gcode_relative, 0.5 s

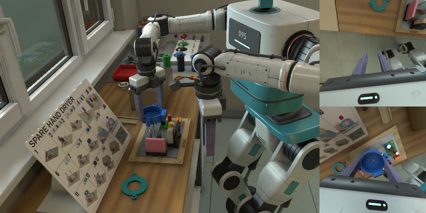R 475 -66 139, -1 0 -100, -91 -42 1, 85. L 399 271 198, 0 0 -100, -26 -97 0, 40. Base. Camera 712 955 764, -22 -84 -50, -95 30 -8

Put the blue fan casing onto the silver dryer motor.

T1 G91 G1 X-1.0 Y7.5 Z-3.1 A0.0 B0.1 C2.8 S75.6
